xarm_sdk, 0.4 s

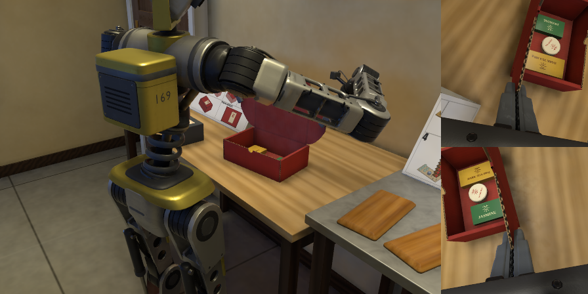R 508 -200 976, 6 57 -82, 99 -13 -2, 2. L 534 159 978, -2 -57 -82, -100 0 2, 2. Base. Camera -640 -742 1461, 69 59 -42, 65 -76 -1
right.set_servo_cartesian([508.3, -200.5, 976.3, -178.8, -34.8, 81.7])
right.set_gripper_position(16)
left.set_servo_cartesian([533.7, 159.2, 977.7, 178.9, -34.8, -89.6])
left.set_gripper_position(13)
base.move(0.0, 0.0, 0.0)

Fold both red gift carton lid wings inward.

right.set_servo_cartesian([480.5, -190.7, 975.7, -180.0, -35.1, 57.8])
right.set_gripper_position(1)
left.set_servo_cartesian([505.3, 153.1, 975.7, 180.2, -34.8, -65.3])
left.set_gripper_position(1)
